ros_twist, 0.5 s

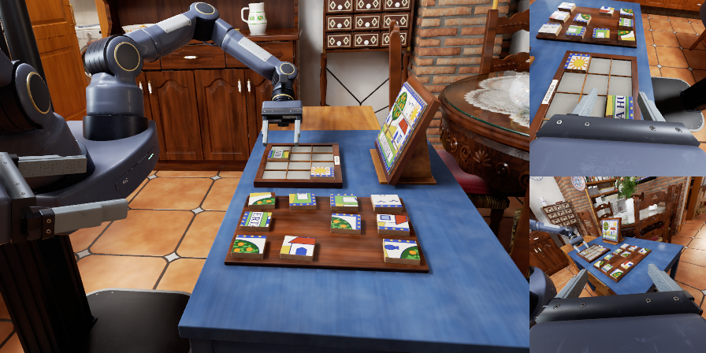R 323 -416 242, 64 74 -23, 73 -67 -14, 110. L 474 234 63, 0 -79 -61, -100 0 -1, 74. Base. Camera 577 -806 435, -13 90 -41, 99 12 -5

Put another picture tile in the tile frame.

right_twist: {linear: {x: 0.000, y: 0.000, z: 0.000}, angular: {x: 0.00, y: 0.00, z: 0.00}}
right_gripper: {position: 0.110}
left_twist: {linear: {x: 0.109, y: -0.176, z: 0.026}, angular: {x: 0.00, y: 0.00, z: 0.00}}
left_gripper: {position: 0.074}
cmd_vel: {linear: {x: 0.000, y: 0.000}, angular: {z: 0.000}}
